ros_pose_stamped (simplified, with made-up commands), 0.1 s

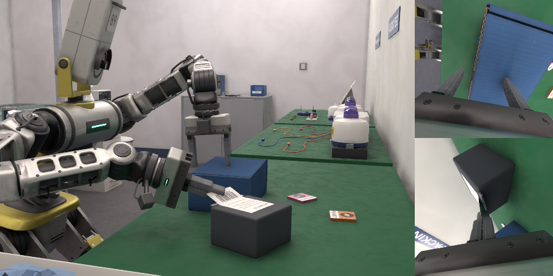R 532 -234 89, 90 31 -31, -38 16 -91, 0. L 437 11 100, 9 0 -100, 100 3 9, 80. Base. Camera 791 -1084 332, -31 94 -15, 95 32 0
right_pose: {position: {x: 0.5319, y: -0.2336, z: 0.0889}, orientation: {x: -0.589, y: 0.557, z: -0.269, w: 0.520}}
right_gripper: {position: 0.0000}
left_pose: {position: {x: 0.4370, y: 0.0111, z: 0.0999}, orientation: {x: 0.695, y: 0.717, z: 0.032, w: 0.031}}
left_gripper: {position: 0.0801}
base: {forward: 0.0000, left: 0.0000, turn_left: 0.000}

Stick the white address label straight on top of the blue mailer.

right_pose: {position: {x: 0.5320, y: -0.2336, z: 0.0886}, orientation: {x: -0.589, y: 0.557, z: -0.270, w: 0.520}}
right_gripper: {position: 0.0002}
left_pose: {position: {x: 0.4372, y: 0.0111, z: 0.0993}, orientation: {x: 0.695, y: 0.717, z: 0.032, w: 0.030}}
base: {forward: 0.0003, left: -0.0001, turn_left: 0.000}
